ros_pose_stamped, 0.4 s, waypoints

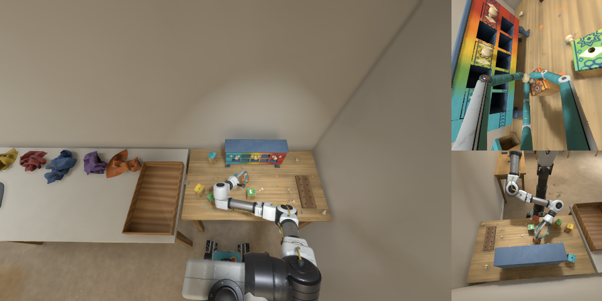R 588 -90 915, 65 -51 -56, -43 36 -83, 15, tips 0 -14 199, 12 6 199, -12 7 199. Base. Camera 45 0 2041, 54 4 -84, 8 -100 0
pose: {position: {x: 0.5884, y: -0.0897, z: 0.9146}, orientation: {x: -0.380, y: 0.797, z: -0.422, w: 0.208}}
gripper: {position: 0.0151}
thumb: {thumb_x: 0.0000, thumb_y: -0.0141, thumb_z: 0.1989}
index: {index_x: 0.0121, index_y: 0.0065, index_z: 0.1989}
middle: {middle_x: -0.0123, middle_y: 0.0066, middle_z: 0.1989}
base: {forward: 0.0000, left: 0.0000, turn_left: 0.000}

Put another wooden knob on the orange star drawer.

pose: {position: {x: 0.5868, y: -0.0884, z: 0.9111}, orientation: {x: -0.363, y: 0.761, z: -0.483, w: 0.236}}
gripper: {position: 0.0005}
thumb: {thumb_x: 0.0000, thumb_y: -0.0063, thumb_z: 0.1967}
index: {index_x: 0.0099, index_y: 0.0021, index_z: 0.1977}
middle: {middle_x: -0.0105, middle_y: 0.0023, middle_z: 0.1977}
base: {forward: -0.0001, left: 0.0000, turn_left: 0.000}
